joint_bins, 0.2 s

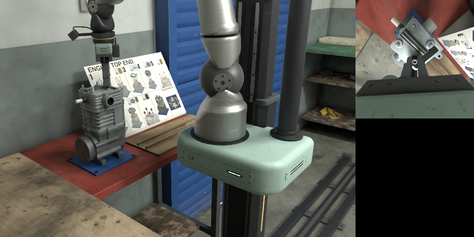R joints 52 4 -21 125 2 51 -34, 152 -349 1006, 0 0 -100, -65 -76 0, 12. Torso joints 500. Base. Camera 806 509 1273, -71 -62 -35, -65 76 -1

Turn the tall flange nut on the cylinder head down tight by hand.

123 128 123 128 128 128 211 0 128 128 128 128
